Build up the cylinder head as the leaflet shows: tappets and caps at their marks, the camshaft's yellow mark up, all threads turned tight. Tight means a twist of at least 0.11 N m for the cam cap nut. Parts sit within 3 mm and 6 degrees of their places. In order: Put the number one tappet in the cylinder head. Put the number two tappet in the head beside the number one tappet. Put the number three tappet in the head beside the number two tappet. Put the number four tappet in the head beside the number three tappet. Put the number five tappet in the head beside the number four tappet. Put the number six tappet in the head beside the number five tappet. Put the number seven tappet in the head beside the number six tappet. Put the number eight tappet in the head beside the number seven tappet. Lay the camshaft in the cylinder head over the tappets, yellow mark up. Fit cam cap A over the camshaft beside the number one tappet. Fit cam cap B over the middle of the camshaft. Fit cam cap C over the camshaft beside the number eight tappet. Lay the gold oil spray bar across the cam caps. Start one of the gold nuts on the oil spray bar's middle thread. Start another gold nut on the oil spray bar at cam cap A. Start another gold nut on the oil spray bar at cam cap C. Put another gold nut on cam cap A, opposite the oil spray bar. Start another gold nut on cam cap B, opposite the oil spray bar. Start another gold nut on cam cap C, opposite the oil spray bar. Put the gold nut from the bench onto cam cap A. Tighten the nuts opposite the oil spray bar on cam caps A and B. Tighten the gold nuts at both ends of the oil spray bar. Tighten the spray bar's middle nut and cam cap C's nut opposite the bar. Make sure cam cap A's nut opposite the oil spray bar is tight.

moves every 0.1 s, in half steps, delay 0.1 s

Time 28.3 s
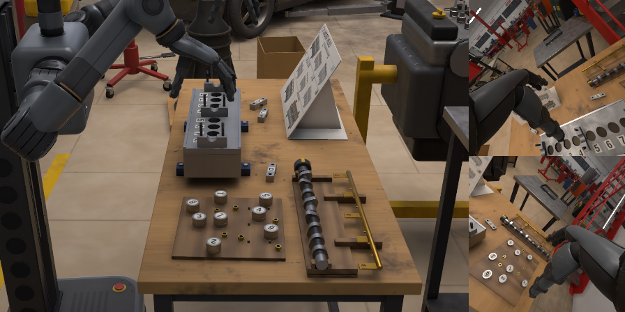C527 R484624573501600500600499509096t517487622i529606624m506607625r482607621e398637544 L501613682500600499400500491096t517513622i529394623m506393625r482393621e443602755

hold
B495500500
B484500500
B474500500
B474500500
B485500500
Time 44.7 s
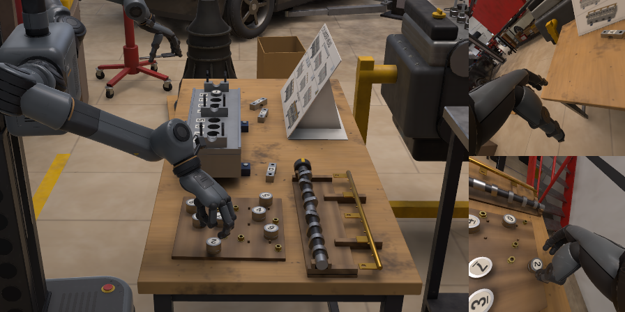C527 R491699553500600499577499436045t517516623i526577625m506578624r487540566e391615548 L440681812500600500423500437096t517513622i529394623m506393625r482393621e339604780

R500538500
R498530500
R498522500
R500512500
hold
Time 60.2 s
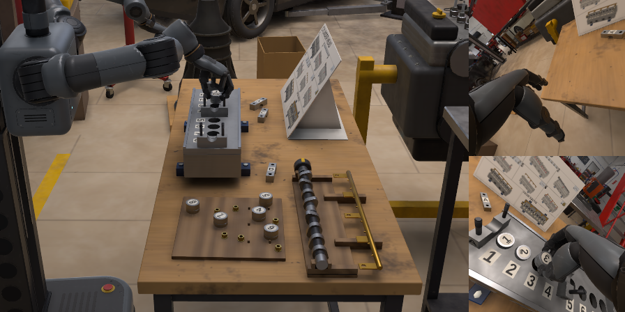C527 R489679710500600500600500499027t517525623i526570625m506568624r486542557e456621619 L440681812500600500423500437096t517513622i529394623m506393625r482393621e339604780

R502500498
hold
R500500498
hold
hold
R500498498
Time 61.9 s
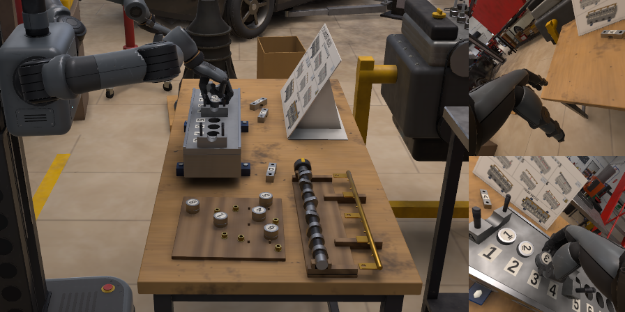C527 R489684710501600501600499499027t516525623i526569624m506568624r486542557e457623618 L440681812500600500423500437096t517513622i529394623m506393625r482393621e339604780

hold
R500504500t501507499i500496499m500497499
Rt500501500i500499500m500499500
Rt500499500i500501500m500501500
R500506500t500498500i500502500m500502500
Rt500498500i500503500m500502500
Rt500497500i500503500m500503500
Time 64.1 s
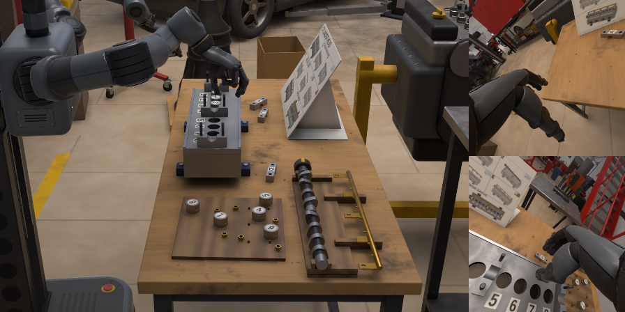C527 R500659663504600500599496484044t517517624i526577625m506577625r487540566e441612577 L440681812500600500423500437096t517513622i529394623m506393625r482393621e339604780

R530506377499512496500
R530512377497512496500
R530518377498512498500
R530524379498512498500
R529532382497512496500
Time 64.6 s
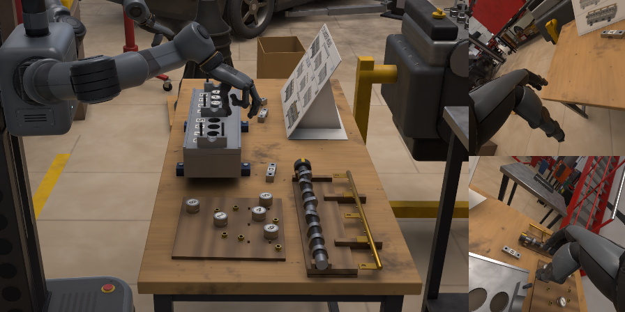C527 R508662629507600499596493473044t517517624i526577625m506577625r487540566e425616560 L440681812500600500423500437096t517513622i529394623m506393625r482393621e339604780

R529540384499512496500e450506467
R528550388499512496500
R525558395497512496500
R521572406498510498500
R518580419500508498500
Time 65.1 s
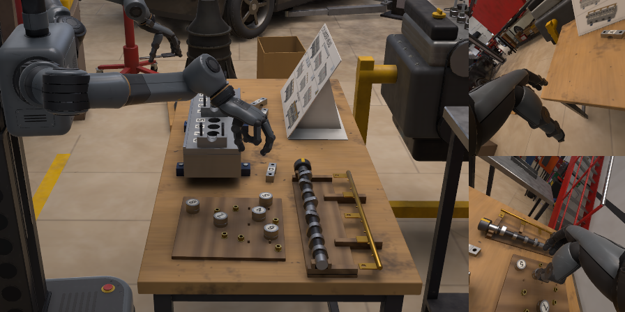C527 R515676598509599496592490463044t517517624i526577625m506577625r487540566e415619553 L440681812500600500423500437096t517513622i529394623m506393625r482393621e338604780

R513580442500506498500
R507574464500506498500
R505562483500504498500
R501548494500502498500
R500526498498502498500
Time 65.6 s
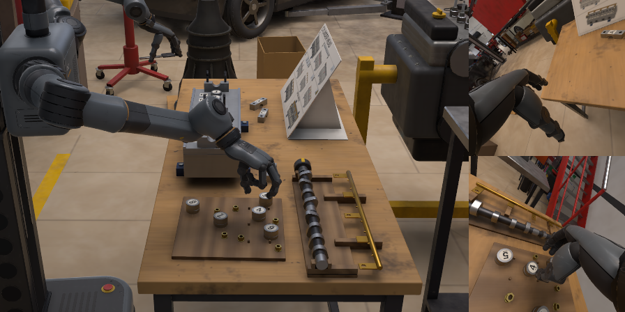C527 R518695586510599495590489459044t517517624i526577625m506577625r487540566e416625552 L440681812500600500423500437096t517513622i529394623m506393625r482393621e338604779

hold
hold
hold
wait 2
R500498502
hold
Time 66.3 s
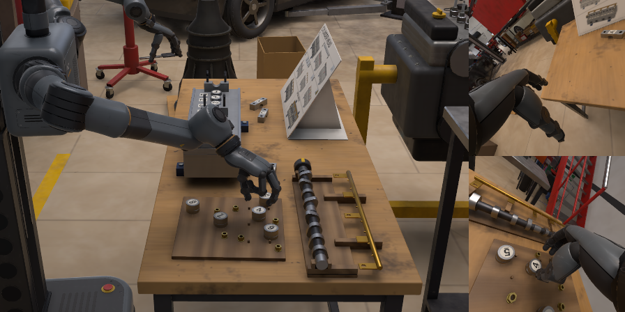C527 R518697586511599494590488458044t517517624i526577625m506577625r487540566e417625553 L440681812500600500423500437096t517513622i529394623m506393625r482393621e339604779

hold
hold
R500514500502500500500
R500528500
R500538500e511508504
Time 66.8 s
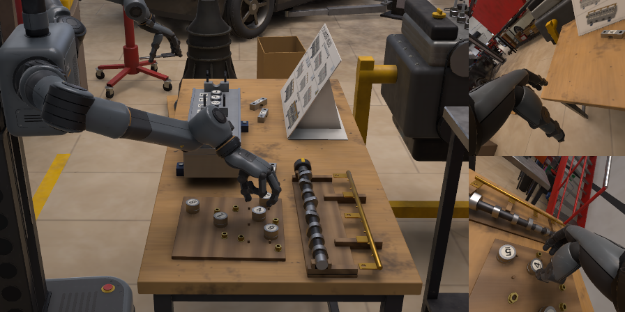C527 R518700586511599495590488458044t517517624i526577625m506577625r487540566e417626553 L440681812500600500423500437096t517513622i529394623m506393625r482393621e339604780

R500538500e511508504
R500530500e509506504
R500522500e504508501
R500510500
hold
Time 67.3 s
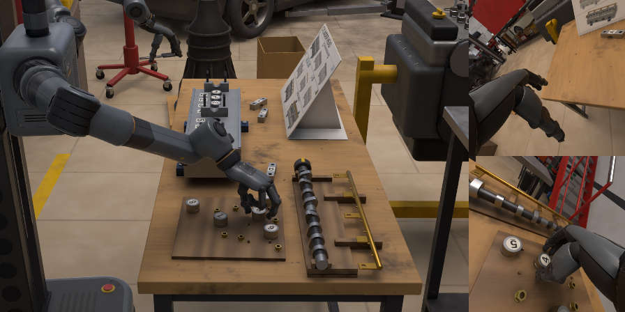C527 R518707586511599495590488458044t517517624i526577625m506577625r487540566e419628553 L440681812500600500423500437096t517513622i529394623m506393625r482393621e339604780

hold
R500502500t500503500i500496500m500497500
Rt500509500i499491500m500491500
R500502500t500512500i499487500m500488500
R500502500t500501499i500498499m500499499
Rt500506499i500496499m500499499r500500499
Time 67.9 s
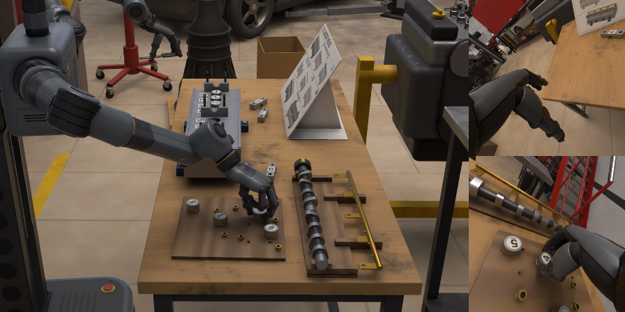C527 R518707586511599495590488458030t517523624i526569625m506568625r487540566e419629554 L440681812500600500423500437096t517513622i529394623m506393625r482393621e339604780

Rt501513497i500494498m500497498r500500497
Ri499493498m500494498
Rt501509498m500496499r500500497
R500496500t501511498i499492499m500495499r500500497
R500476500i499492499r500500497
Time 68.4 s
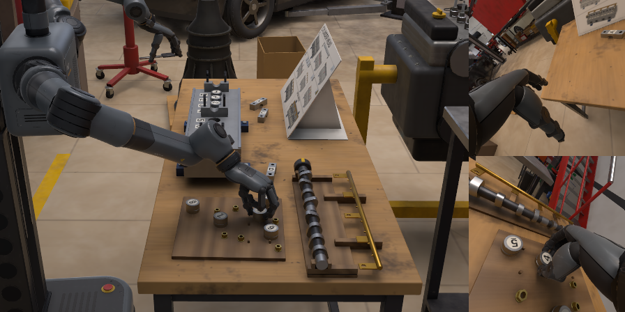C527 R518708586511599495590488458028t517524624i526569625m506568624r487540562e419629554 L440681812500600500423500437096t517513622i529394623m506393625r482393621e339604780

R499450504r500500497
R492432528500498500500t502512497r500500497
R485422556500496500500t502514497m500495499
R480420580500494500500t502515496i499491498m500494498r500501498
R476418591500492500500t502516496
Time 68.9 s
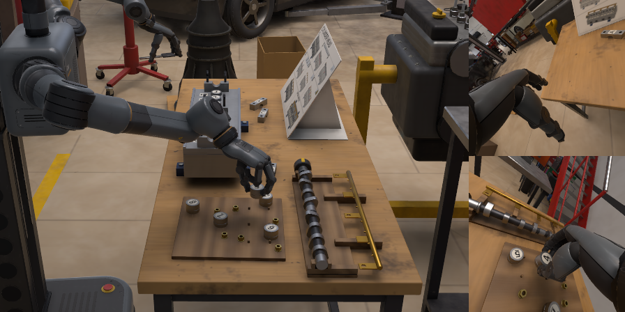C527 R515690597511599496591488460027t517524624i526569625m506568624r487541558e418623554 L440681812500600500423500437096t517513622i529394623m506393625r482393621e339604780

R473420597500490500500r500501499e517476515
R474424599500490500500r500501499e524474519
R474426601500488502500
R472428602500488502500
R472432604500488500500
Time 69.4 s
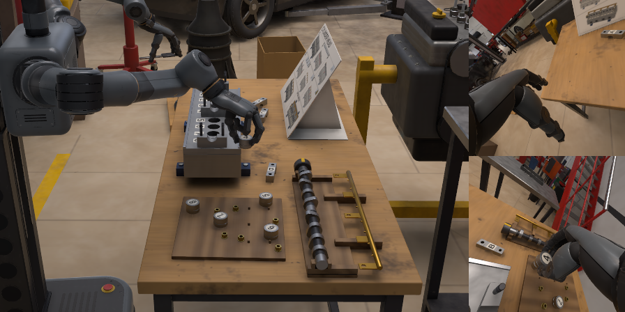C527 R508669625512599497595488470027t517525624i526569625m506568624r487542557e425618559 L440681812500600500423500437096t517513622i529394623m506393625r482393621e339604780

R473436606500488500500
R472440610500488502500e550474553
R470444612500488502500e549470559
R469450615500488500500e548474566
R469458615500488500500e548478574
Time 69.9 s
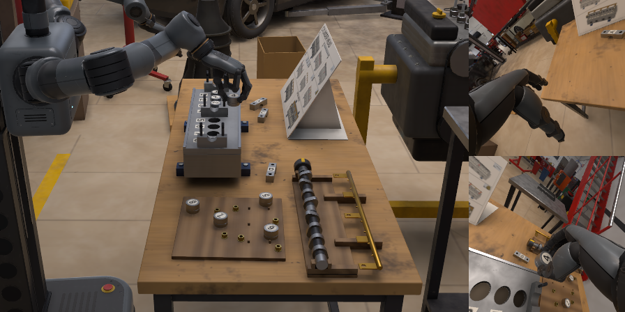C527 R500653655512599498597488481027t517525624i526569625m506568624r487542557e438611574 L440681812500600500423500436096t517513622i529394623m506393625r482393621e339604780

R469470617500486500500e545480581
R467484619502488500500e542484587
R467508617502488500500e541498590
R470532612500488500500e537506588
R476564591500490500500e530520576
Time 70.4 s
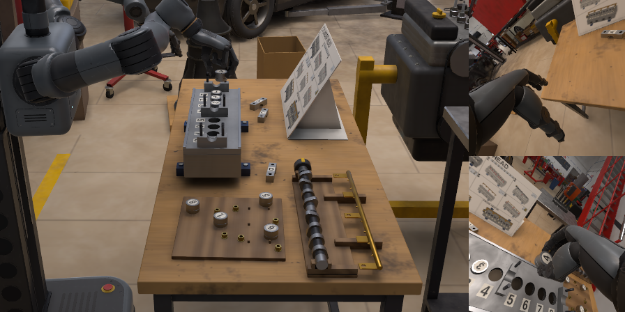C527 R492653688511599499599489492027t517525624i526569625m506568624r487542557e450609598 L440681812500600500423500436096t517513622i529394623m506393625r482393621e339604780

R481586565502492500500e524534556
R488590539502492500500e519540533
R493582518502494500500e514536518
R497568507502496500500
R498552502
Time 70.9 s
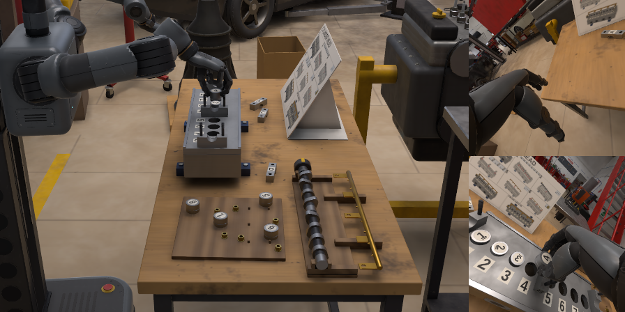C527 R489675698512599500599488498027t517525624i526569625m506568624r487542557e455618608 L440681812500600500423500437096t517513622i529394623m506393625r482393621e339604780

R498528500
hold
hold
hold
R500504498
R500512498500498500500
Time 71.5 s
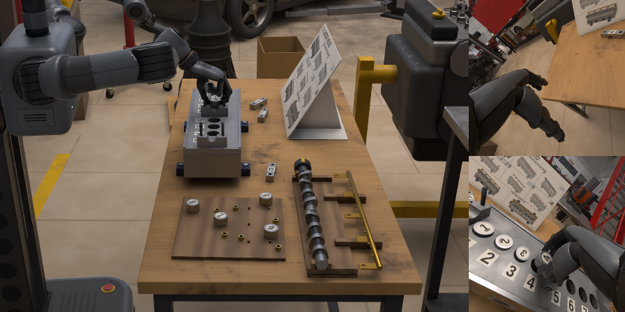C527 R489678698512599501599488498027t517525624i526569625m506568624r487542557e455620608 L440681812500600500423500437096t517513622i529394623m506393625r482393621e339604780

R500516500
R500514500t503515496r500501500
R498514500
R498512500
R500508498
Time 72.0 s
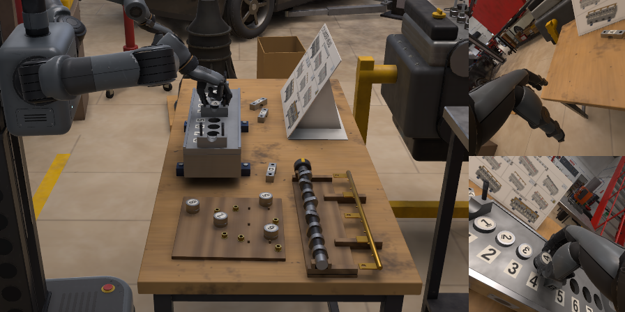C527 R489682698512599501599488499027t518524623i526569625m506567624r486543557e456622608 L440681812500600500423500437096t517513622i529394623m506393625r482393621e339604780

hold
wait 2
R502504500t500508499i500495499m500497499
Rt499500500i500499500m500499500
Rt500499500i500501500m500501500
Rt500498500i500502500m500502500
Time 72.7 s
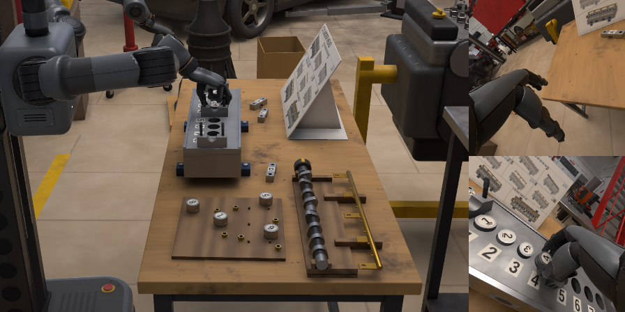C527 R489683698512599501599488499029t518523624i526570625m506568624r486543557e456622608 L440681812500600500423500437096t517513622i529394623m506393625r482393621e339604780

Rt500498500i500502500m500502500
Rt500497500i500503500m500503500
Rt500492500i501507499m500507500r500498503
Rt499491500i501505499r500499504
R500504500500500500500t499490500r500498509
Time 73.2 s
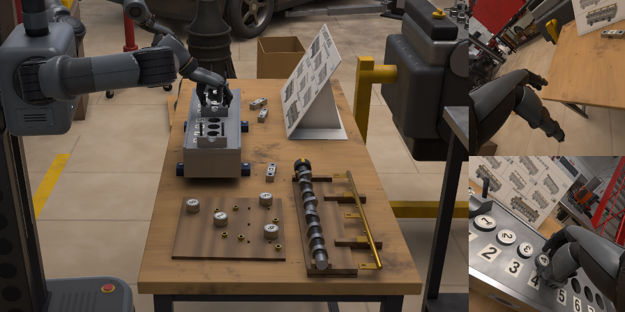C527 R489683698512599501599488499035t518522623i526574625m506572624r487542557e456622608 L440681812500600500423500437096t517513622i529394623m506393625r482393621e339604780

R502500500r500499509
R504480499t499492500
R505452497r500500507e493470495
R509422494t500501500r500502506
R512402487500500502500t500504500r500502506
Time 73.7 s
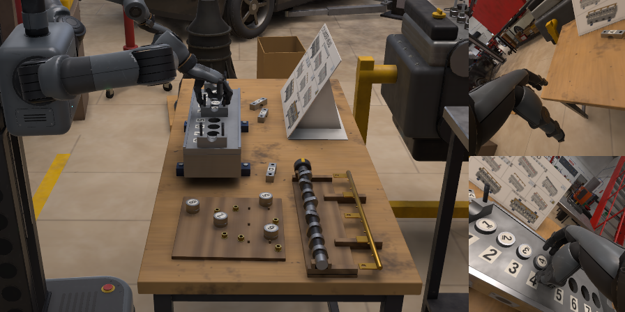C527 R488676698513599501599487498049t517511623i526577624m506577624r487539568e455617606 L440681812500600500423500436096t517513622i529394623m506393625r482393621e339604780

R512396471499500504500t500505500r500501499
R517396454499500504500r500500496e476458454
R527418425501502504500e470468433
R537450403e465484417
R544486389499502504500
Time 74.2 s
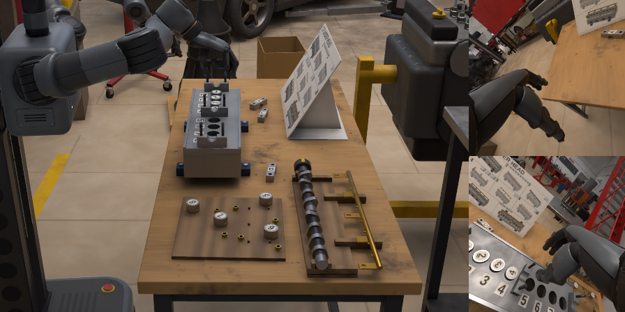C527 R494651685509600501600491498044t517516623i526577624m506577624r487540567e448609591 L440681813500600500423500437096t517513622i529394623m506393625r482393621e339604780

R546514384499502504500
R544534389499502504500
R541546393499502504500e459522429
R540556396e456520437
R538562398500502502500
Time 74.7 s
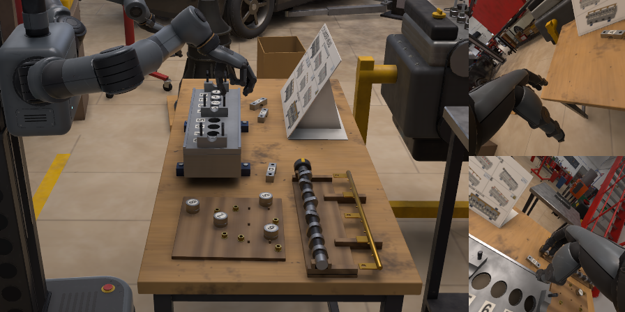C527 R505658654506600500600494496044t517516623i526577624m506577624r487540567e436615570 L440681812500600500423500437096t517513622i529394623m506393625r482393621e339604780

R537566401501504504500
R537568403
R536572405498502502500
R534574407499502504500
R535572411e482516483
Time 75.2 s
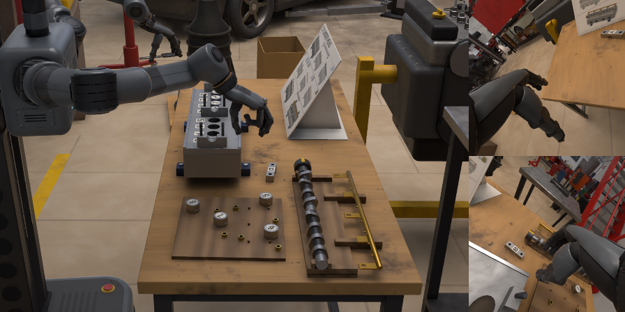C527 R515677627502600500600498494044t517516623i526577624m506577624r487540567e427622560 L440681812500600500423500437096t517513622i529394623m506393625r482393621e339604780

R532570418500502502500
R526562429
R521552443500502500500
R515540456
R512530469
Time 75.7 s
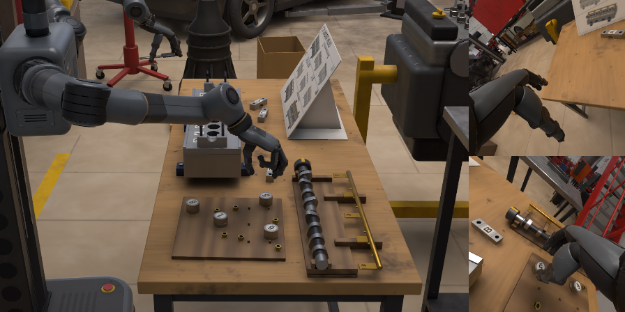C527 R522694607500600500600500493044t517516623i526577624m506577624r487540567e425626557 L440681812500600500423500437096t517513622i529394623m506393625r482393621e339604780

R507516482500500500500
hold
hold
hold
hold
R500516502
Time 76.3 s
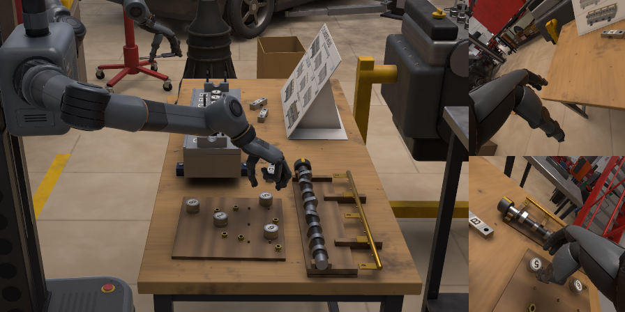C527 R524697604500600500600500493044t517516623i526577624m506577624r487540567e425627557 L440681812500600500423500437096t517513622i529394623m506393625r482393621e339604780

R503530504500500502500
R500538502
R500538502
R500532500
R500522500
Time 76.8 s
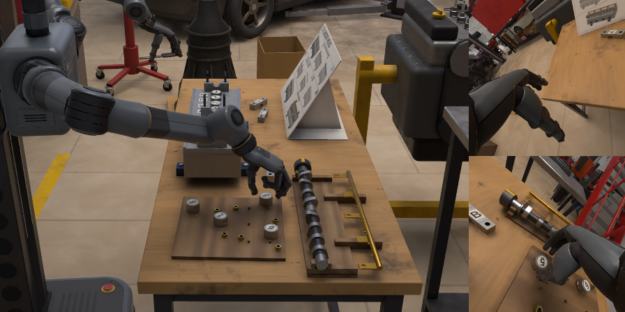C527 R524705605499600500600501493044t517516623i526577624m506577624r487540567e427631558 L440681812500600500423500437096t517513622i529394623m506393625r482393621e339604780

R498512500
hold
hold
hold
Rt500505500i500495500m500495500
R500502500t500511500i499490500m500489500
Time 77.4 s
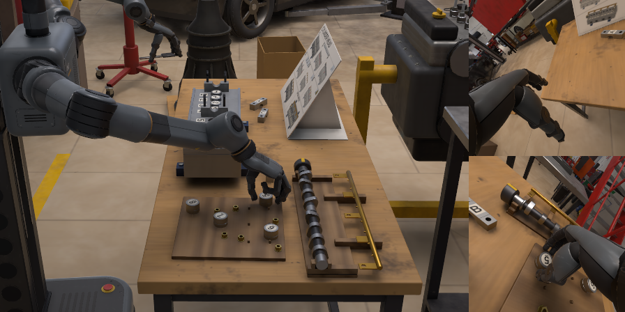C527 R524708605500600500600500493042t517517623i526576624m506576624r487540567e427631558 L440681812500600500423500437096t517513622i529394623m506393625r482393621e339604780

Rt500511500i499489500m500489500
R500502500t500503500i499491500m500495500
R500502500i500500499m500500499
Rt501507498i500498499m500498498r500500498
Rt502515497i500496499m500495498r500500497
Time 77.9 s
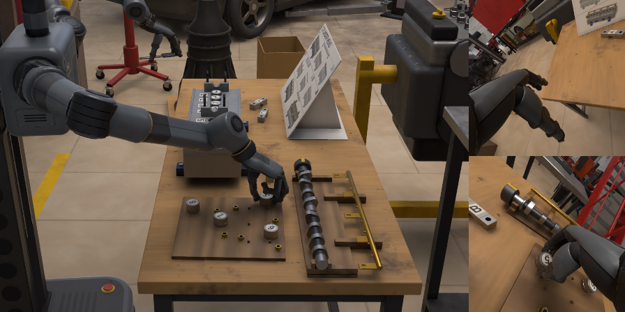C527 R524708605500600500600500493030t516522623i526569624m506568624r487540567e427632558 L440681812500600500423500437096t517513622i529394623m506393625r482393621e339604780

Rt502515497i500494499r500500497
R500496500t501514497i499492498m500493498r500500497
R502476500t501514497m500492498r500500497e498482500
R502450500r500500497
R497424507m500493498r500500497
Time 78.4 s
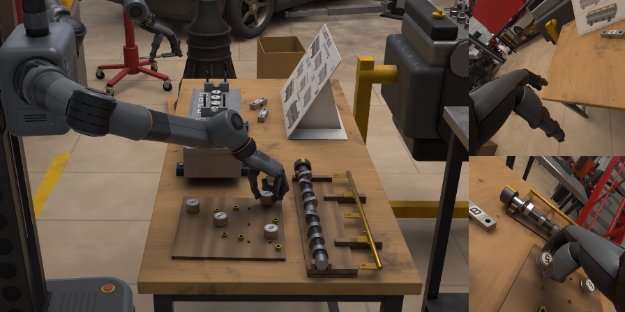C527 R524703605500600500600500492027t517524623i526569624m506567624r487540561e427629558 L440681812500600500423500437096t517513622i529394623m506393625r482393621e339604780

R493408516
R485400534498498500500r500501497
R476400554
R467414578500498500500
R458432592500496500500r500501499e513476516
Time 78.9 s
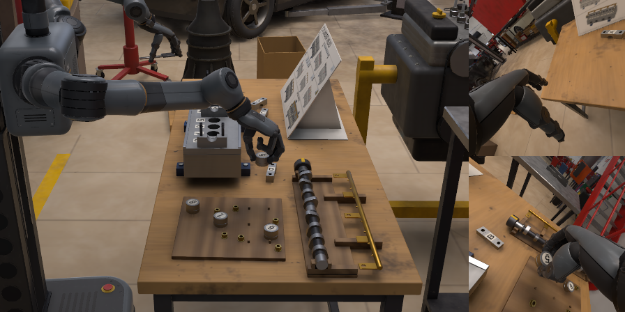C527 R519678616500600500600500494027t517524623i526569624m506567624r487541558e425621558 L440681812500600500423500437096t517513622i529394623m506393625r482393621e339604780

R452454602e523476524
R451466608500498502500
R449480611500498502500
R449492611
R448500613500496500500
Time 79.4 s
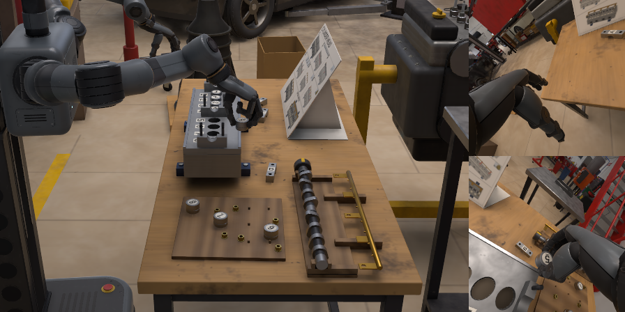C527 R505670646500600500600500496027t517524623i526569624m506567624r487542557e435618567 L440681812500600500423500437096t517513622i529394623m506393625r482393621e339604780

R447506611e551496561
R450514606
R455520599500498502500
R460522584
R467522568502498500500
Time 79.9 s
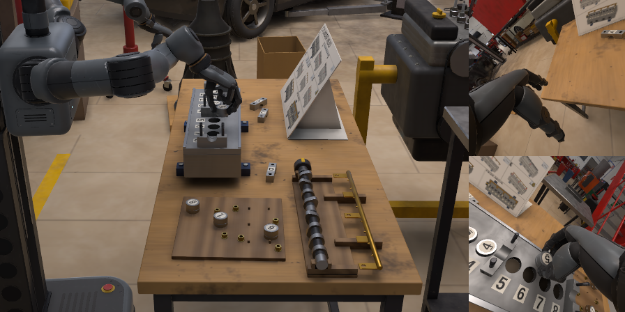C527 R493674674499600500600501498027t517524623i526569624m506567624r487542557e448619585 L440681812500600500423500436096t517513622i529394623m506393625r482393621e339604780

R477526548e520508539
R486526530
R493514514
hold
hold
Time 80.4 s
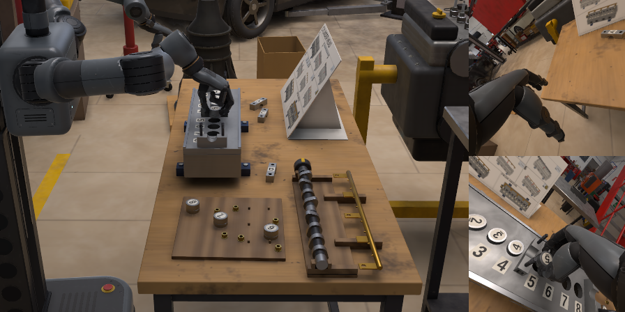C527 R489679682499600500600501498027t517524623i526569624m506567624r487542557e451621591 L440681812500600500423500437096t517513622i529394623m506393625r482393621e339604780

hold
R498506498
R496512499500498500500
R498516498
R500516498
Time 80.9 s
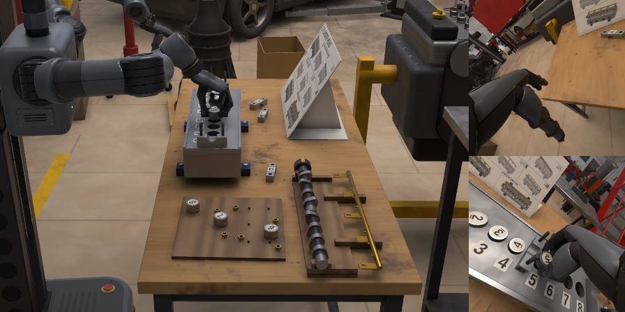C527 R489681681499600500600501499027t517524623i526569624m506567624r487542557e451622591 L440681812500600500423500437096t517513622i529394623m506393625r482393621e339604780

R500516498
R498514500
hold
R500502500
hold
hold
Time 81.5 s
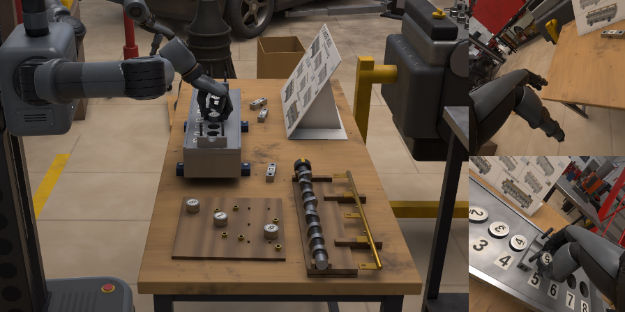C527 R489684681500600501600500499027t516524623i526569624m506567624r487542557e452623591 L440681812500600500423500437096t517513622i529394623m506393625r482393621e339604780

R500504498t501507498i500496499m500497499
Rt500501500i500500501m500499500
Rt500499500i500501500m500501500
Rt500499500i500502500m500502500
Rt500499500i500503500m500503500
Rt500498500i500504500m500504500
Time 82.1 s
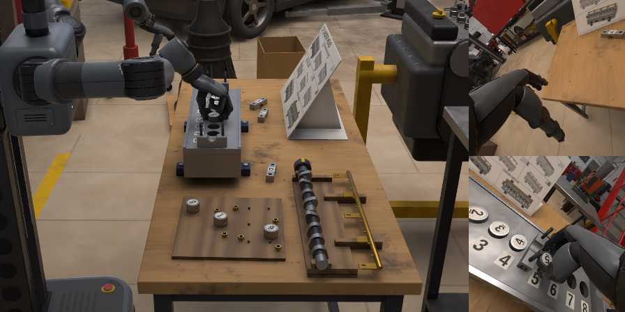C527 R488684681500600501600500499031t516522623i526570624m506569624r487542557e451623590 L440681812500600500423500437096t517513622i529394623m506393625r482393621e339604780

Rt500494500i501509500m500510500r500499503
Rt501493500i501510500m500510500r500499505
R502492500t501493500i501509500m500509500r500499505
R502468500t500498500i501507501m500506501r500499506
R505440493t500501500i500500501m500501501
